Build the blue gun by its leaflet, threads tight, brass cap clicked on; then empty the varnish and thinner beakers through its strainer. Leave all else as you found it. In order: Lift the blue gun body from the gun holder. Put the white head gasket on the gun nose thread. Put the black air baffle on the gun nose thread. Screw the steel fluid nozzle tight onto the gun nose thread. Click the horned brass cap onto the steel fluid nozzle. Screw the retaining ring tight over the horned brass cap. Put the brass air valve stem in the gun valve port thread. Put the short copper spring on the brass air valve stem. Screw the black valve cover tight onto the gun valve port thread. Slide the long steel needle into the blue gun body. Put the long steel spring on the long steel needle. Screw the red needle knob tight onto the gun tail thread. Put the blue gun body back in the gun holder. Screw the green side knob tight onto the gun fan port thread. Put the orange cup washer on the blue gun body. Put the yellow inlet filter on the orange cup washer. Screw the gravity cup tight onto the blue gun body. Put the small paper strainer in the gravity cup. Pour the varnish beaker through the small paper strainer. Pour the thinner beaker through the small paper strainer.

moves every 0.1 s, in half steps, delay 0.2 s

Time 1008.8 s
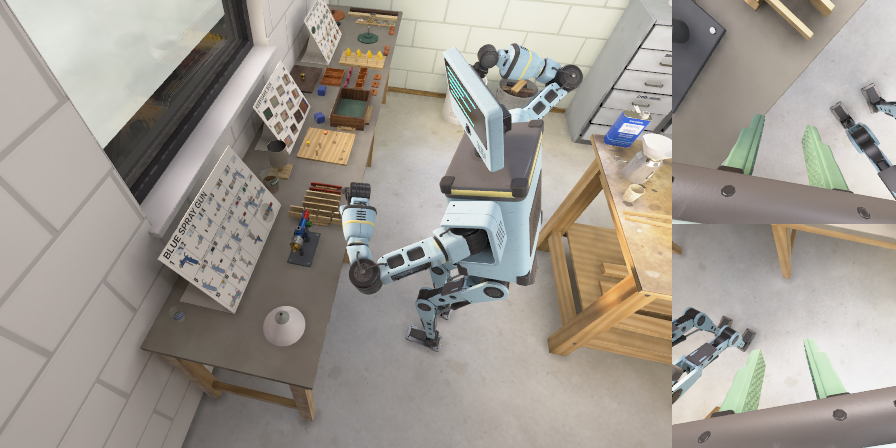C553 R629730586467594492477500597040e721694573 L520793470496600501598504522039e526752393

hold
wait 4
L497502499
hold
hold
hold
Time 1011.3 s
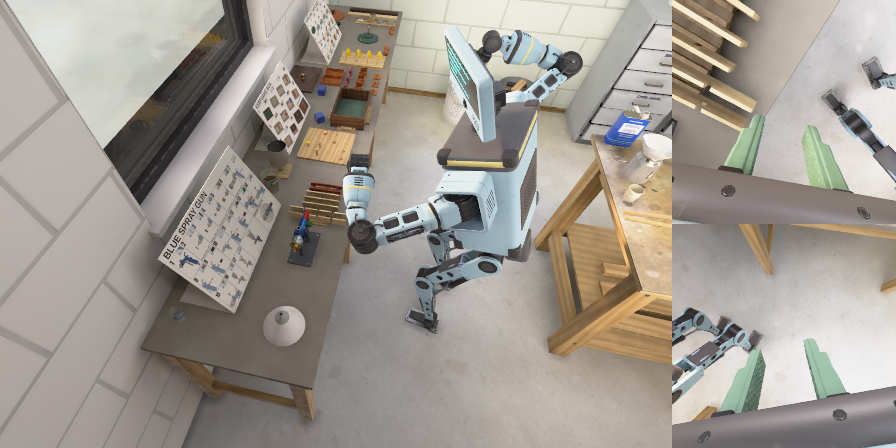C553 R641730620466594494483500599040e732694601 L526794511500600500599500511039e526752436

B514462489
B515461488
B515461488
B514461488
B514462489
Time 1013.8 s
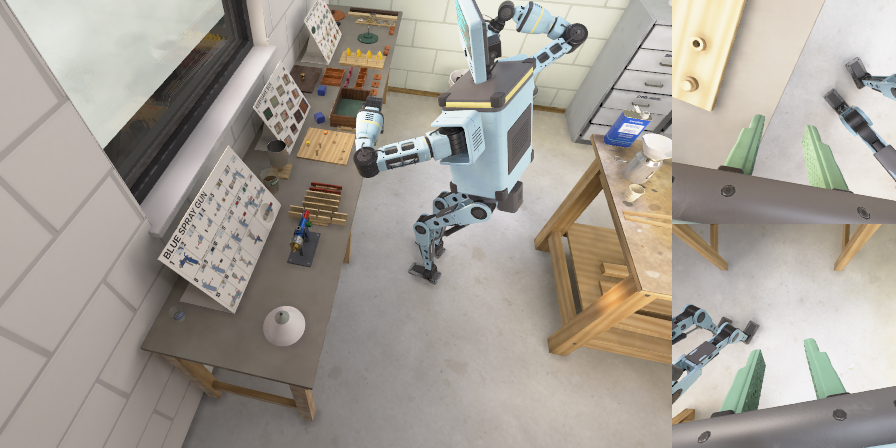C553 R669730692466594499498500600040e757694660 L539793601500600500600501497039e530752525

B556504494
B561504493
B564504492
B564504492
B562504493
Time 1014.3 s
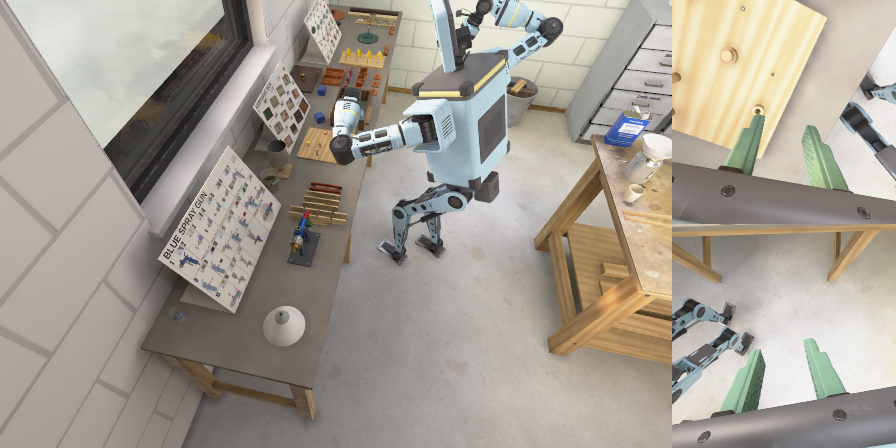C553 R648730709466594500500500600040e734694675 L516794621500600500600500494039e503752546

B559504493
B553504494
B545503494
B535502496
B525502497
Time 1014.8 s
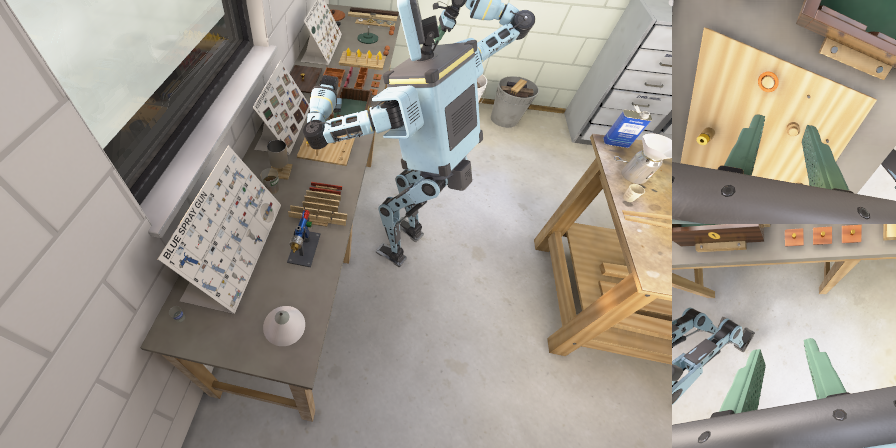C553 R626731727466594501502500600040e712694691 L492794642500600500600500492039e478752568

B513501499
hold
hold
hold
hold
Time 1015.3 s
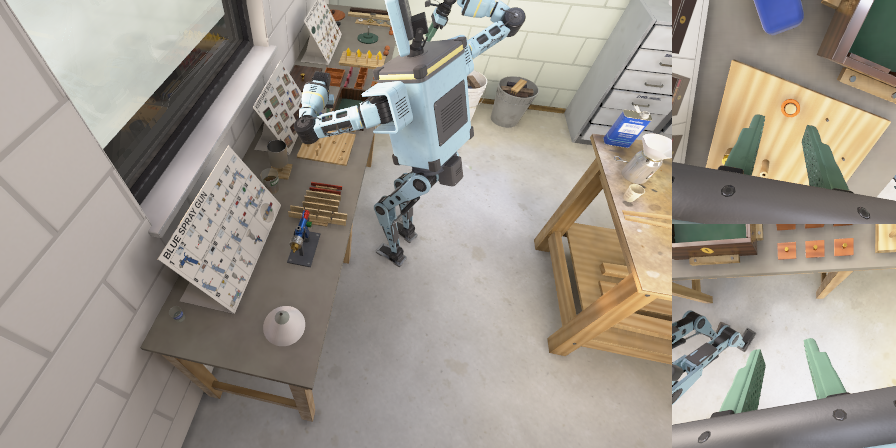C553 R622730731466594501503500600040e707694695 L487794647500600500600500491039e472752572

hold
hold
hold
hold
L503512494500510500500
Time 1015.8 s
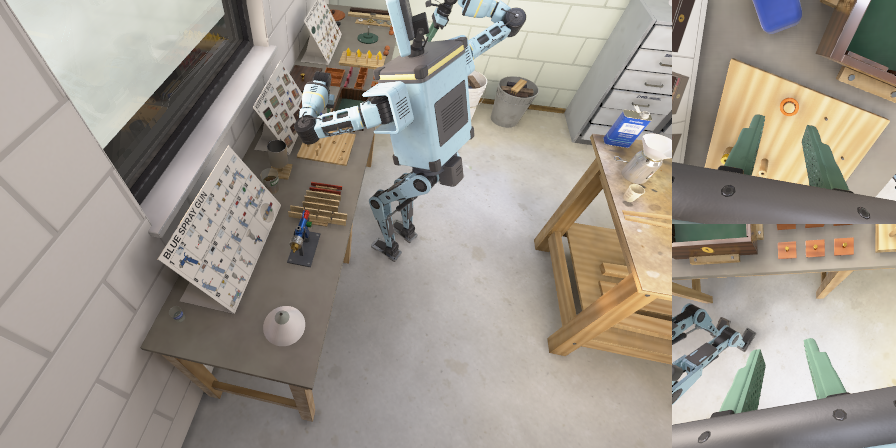C553 R622730731466594501503500600040e707694695 L487794647500600500600500491039e472752572

L507524487500518500500
L506534490500522500500
L503540494500522500500
L501536497500514500500
L500524500
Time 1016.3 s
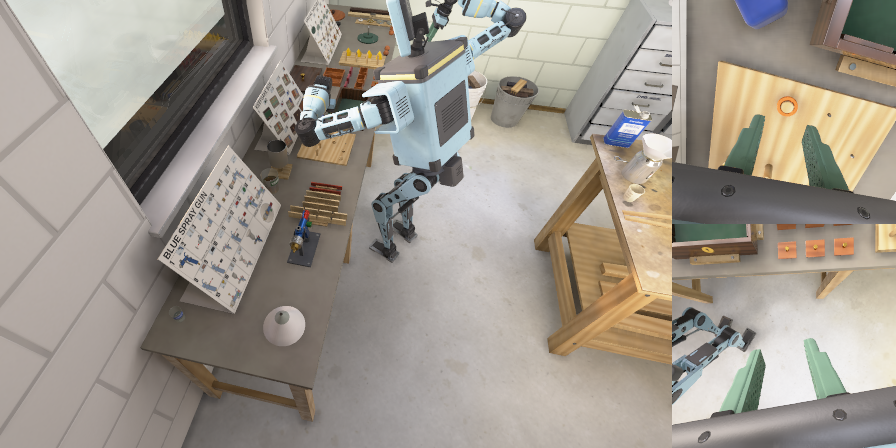C553 R622730731466594501503500600040e707694695 L489801645500600500597500476039e473754570

L500512500
hold
hold
hold
L501512502
L504526503
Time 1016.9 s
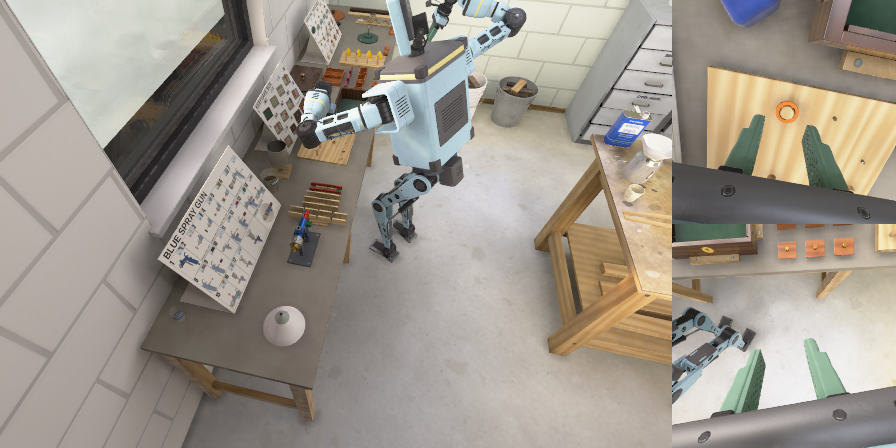C553 R622730731466594501503500600040e707694695 L489804645500600500597500474039e474755569

L505532502
L503532501
L501530502
L503526501
L502514499
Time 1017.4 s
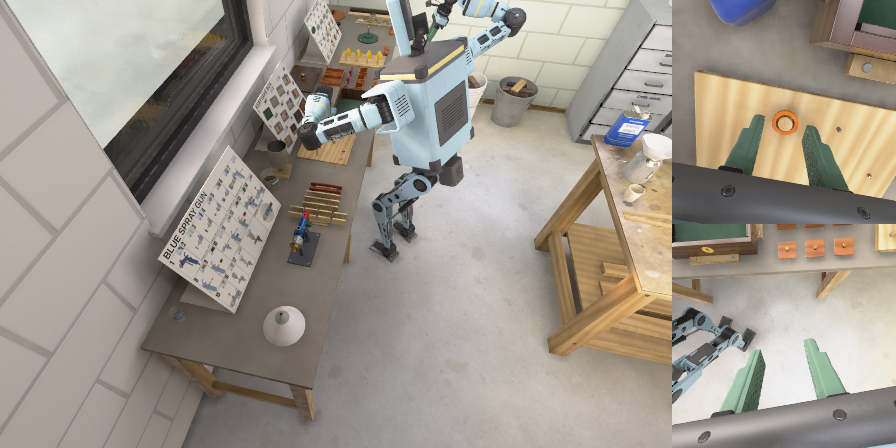C553 R622730731466594501503500600040e707694695 L489812645500600500597500474039e475759570

hold
hold
L500500500500500500494
hold
L500500500500500500494
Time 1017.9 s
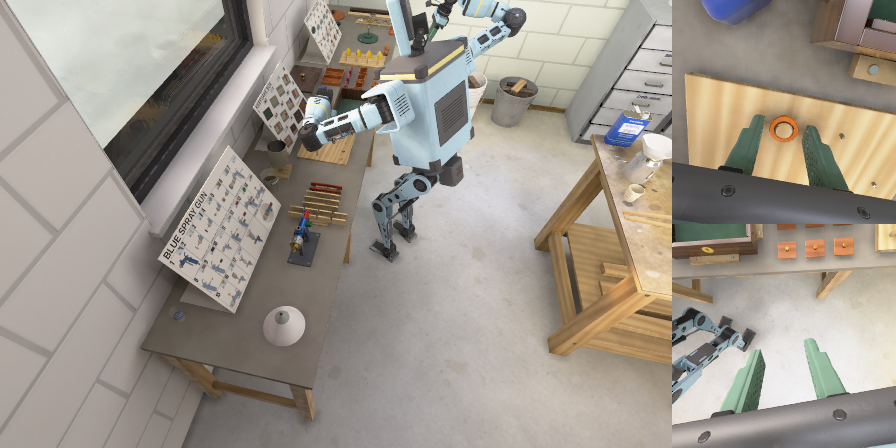C553 R622730731466594501503500600040e707694695 L490813645500600500597500474033e475759569

hold
L500500500500500500494
hold
L500498500
L500482500
L500466496500498500500
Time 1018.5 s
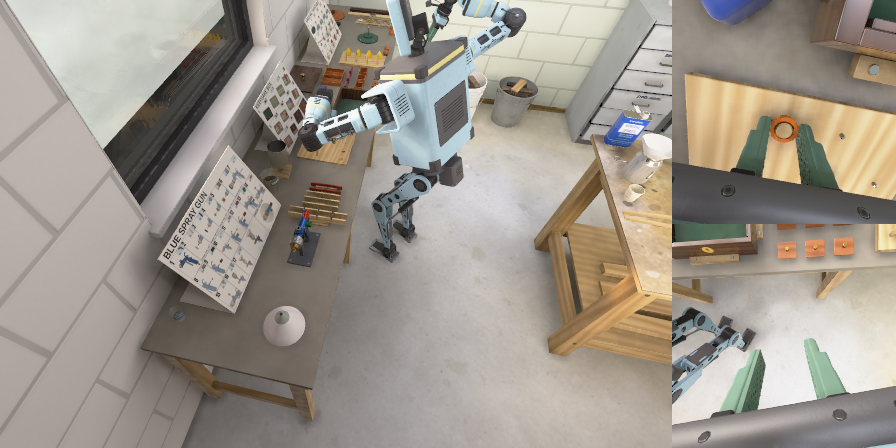C553 R622730731466594501503500600040e707694695 L490813645500600500597500474027e475759569

L495456473500490500500
L492454446500482500500
L490456420500476500500
L488462403499472498500
L487466396499470498500
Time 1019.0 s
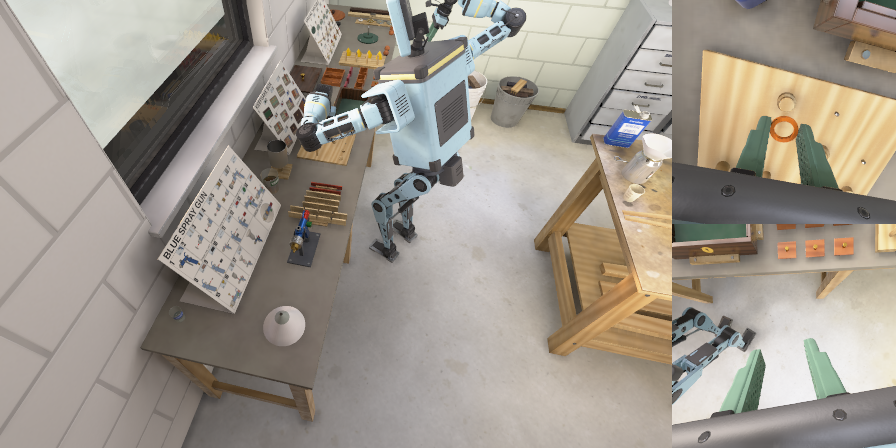C553 R622730731466594501503500600040e707694695 L488803637499600501599501484027e474754559

L486466395499470498500
L486468395500470500500
L485470393500470500500
L485472393500470500500
L485472393502468499500
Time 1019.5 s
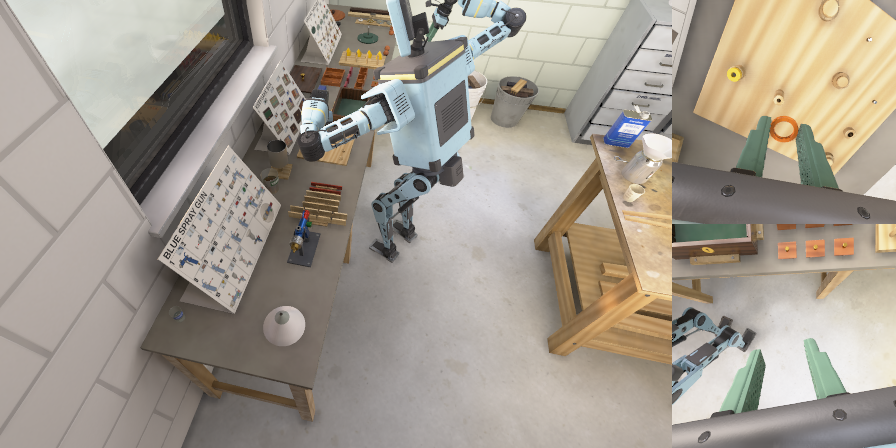C553 R621730731466594501503500600040e707694695 L484794609499600501599501512027e481739528

L485472393502470499500
L486472395499470498500e585406417
L485472393499470498500e592414434
L485472393500470500500e599420444
L485474393500470500500e599428455
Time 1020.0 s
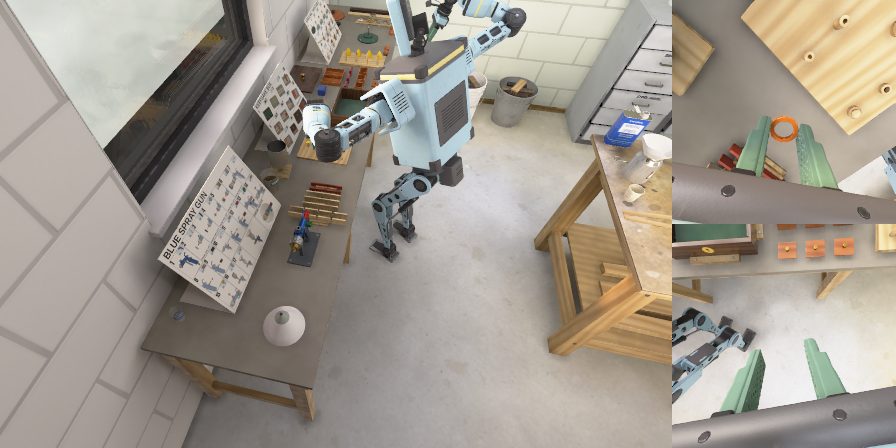C553 R622730731466594501503500600040e707694695 L481786580500600501592500539027e503713504

L486474390500470500500e597442465
L484474391500470500500e592454473
L485476393500470500500e583466482
L485476393500470500500
L487476392500470500500
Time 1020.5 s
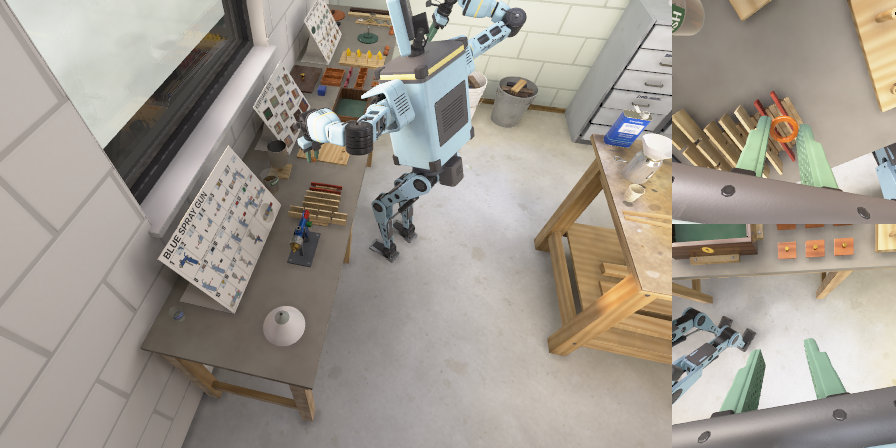C553 R622730731466594501503500600040e707694695 L476778547500600501575500566027e528698496

L487476392500470500500
L487476392499470498500
L487476392499470498500
L485478393500470500500e525502496
L484478391500470500500e515508494
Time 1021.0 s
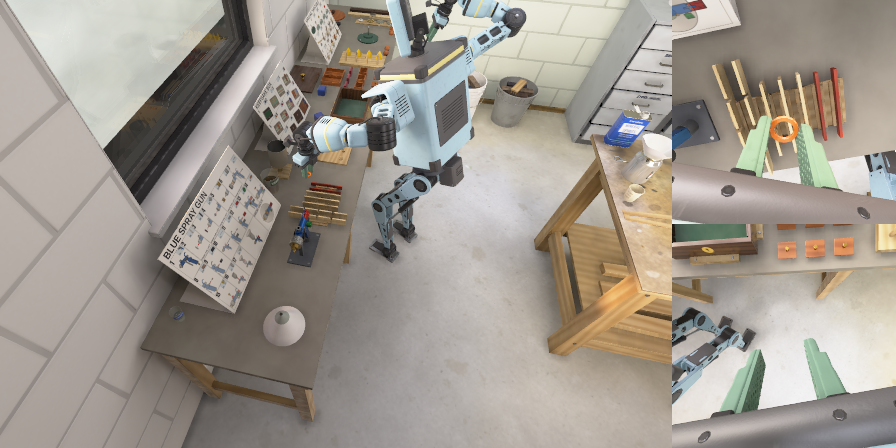C553 R622730731466594501503500600040e707694695 L472772521500600501556499583027e542694494

L486478390500470500500
L487480392500470500500
L485482393500472500500
L485482393499472498500
L485484393497470499500
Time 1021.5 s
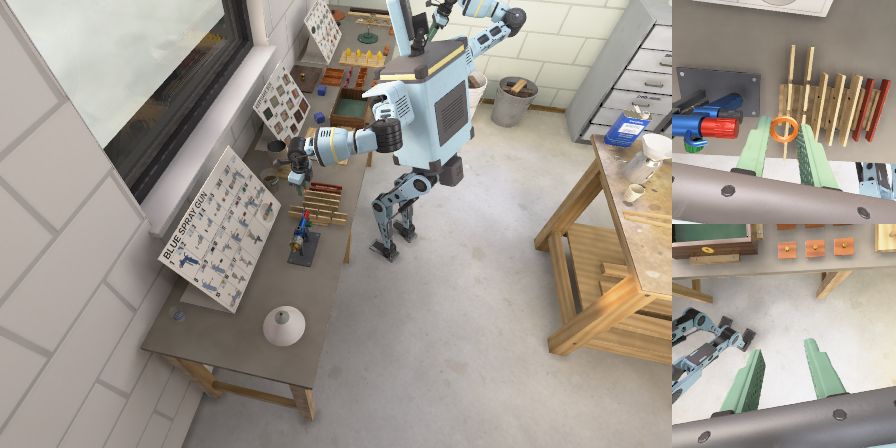C553 R622730731466594501503500600040e707694695 L468766488500600502528498596027e543696493

L485486393498470501500
L486490395500472500500
L486500413499476498500
L488510434497480499500
L493518461497488499500
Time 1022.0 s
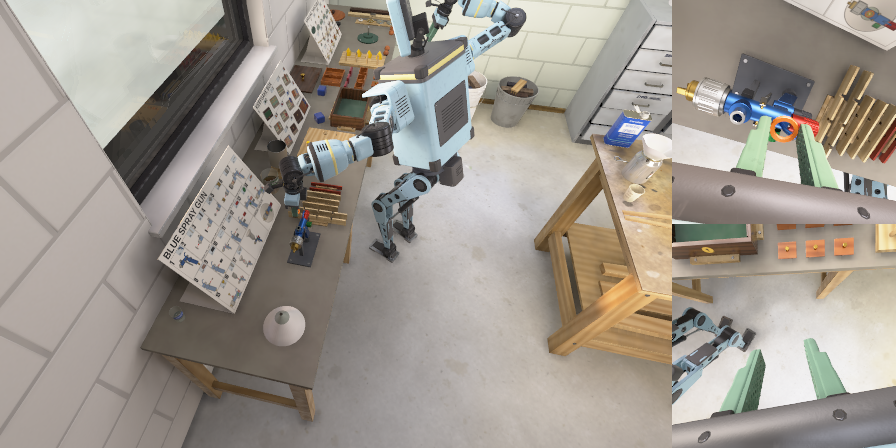C553 R622730731466594501503500600040e707694695 L464762462500600503504497600027e533701493

L498520483498494501500
L499512494
hold
L498502501
hold
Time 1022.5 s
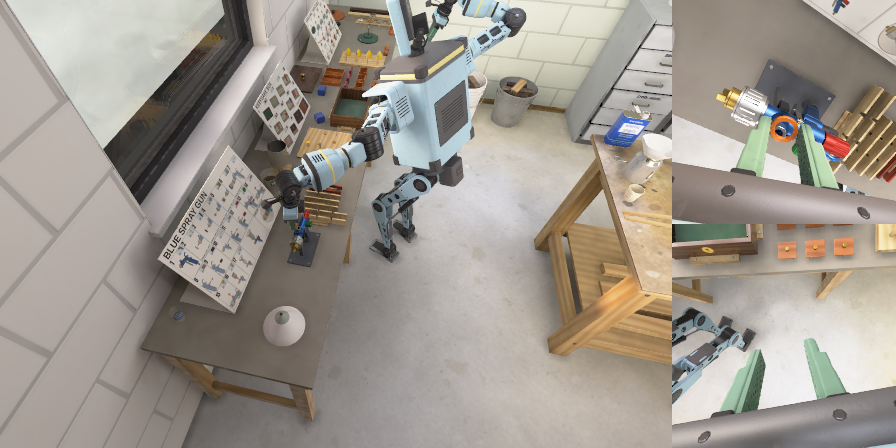C553 R622730731466594501503500600040e707694695 L463766454500600501495499600027e529704493

hold
hold
L509506500499500498500
L518512500496500497500
L520516499
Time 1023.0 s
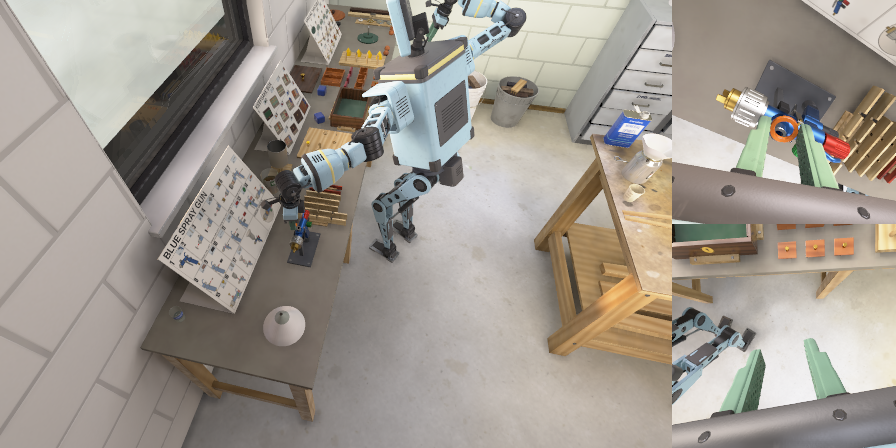C553 R621730731466594501503500600040e707694695 L464767454501600501496499600027e529704493

L520514499497500499500
L512508501
L504502500
hold
hold
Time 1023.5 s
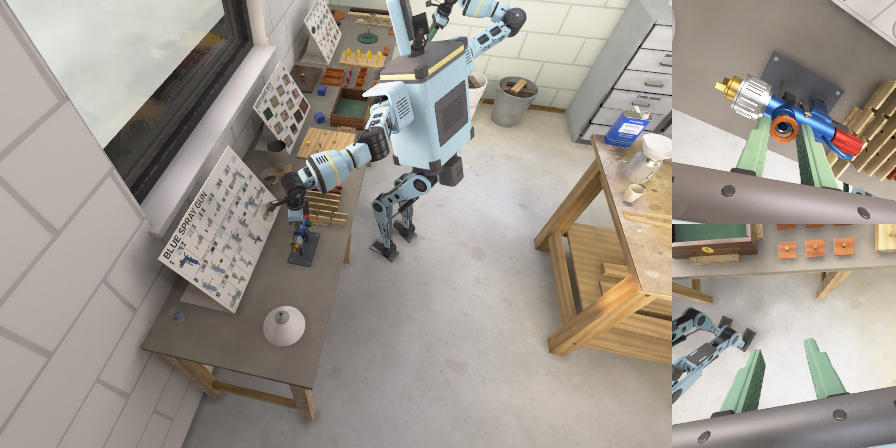C553 R622730731466594501503500600040e707694695 L467770454501600499496501600027e533703493

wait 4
L497500499502500486500
L496500497501500472500
L494504501500500470500
L496504502501500477500
L500504500500500487500
L502504499
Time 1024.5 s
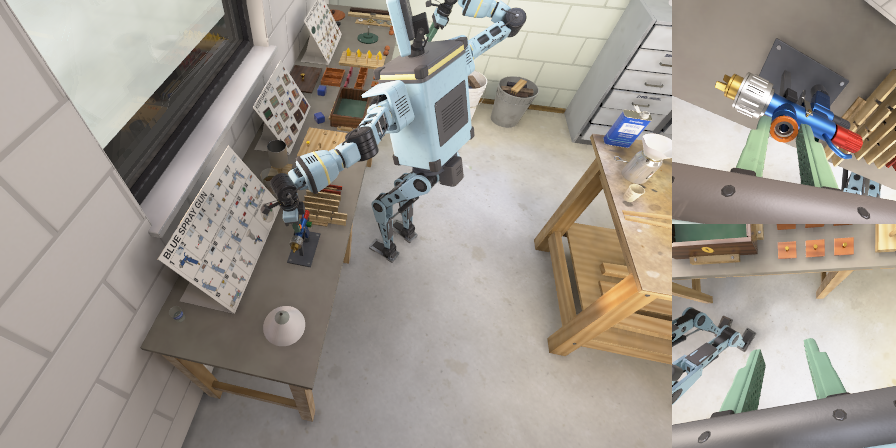C553 R621730731466594501503500600040e707694695 L467770454519598500496501600027e520707496

hold
L503502501
L504500500
L504500500501500502500
L502502499501500511500
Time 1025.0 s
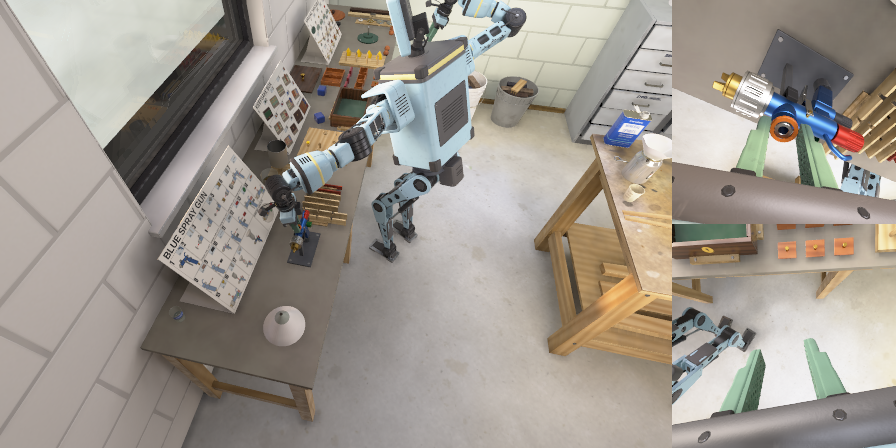C553 R621730731466594501503500600040e707694695 L467771454522597500496502600027e519707496

L502502499499500521500
L502500499500500525500
L500500500499500523500
L500502500499500516500
L500504500500500509500
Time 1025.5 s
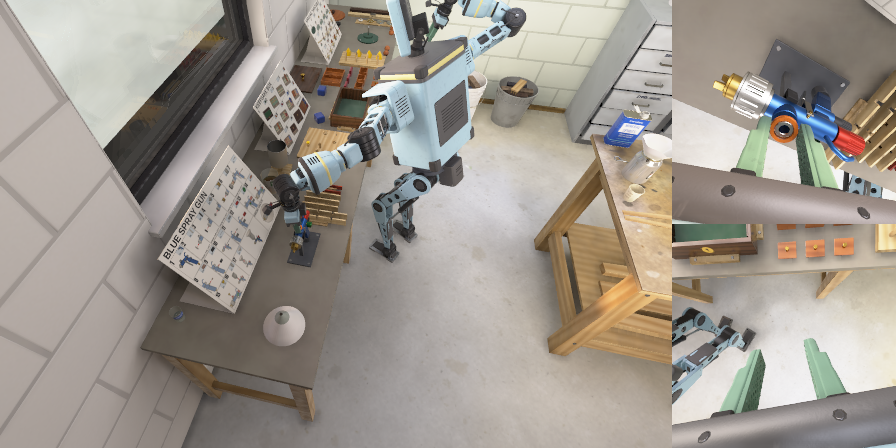C553 R622730731466594501503500600040e707694695 L468771454506600499496501600027e530704493

L498508501
L497510499
L499510498
L500510500
hold
